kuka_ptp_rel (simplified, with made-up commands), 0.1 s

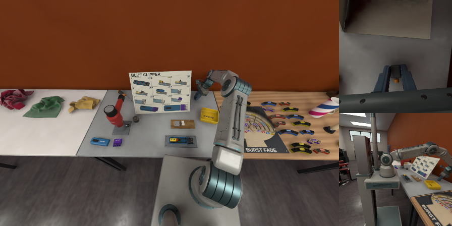R joints 13 69 21 56 1 67 64, 703 45 23, -15 37 -92, 92 39 0, 21. Torso joints 547. Base. Camera -4 162 729, 58 9 -81, 16 -99 0

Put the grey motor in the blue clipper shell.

PTP_REL {A1 0.24, A2 -1.16, A3 0.08, A4 1.13, A5 0.14, A6 0.01, A7 0.11}
GRIP(0.0)
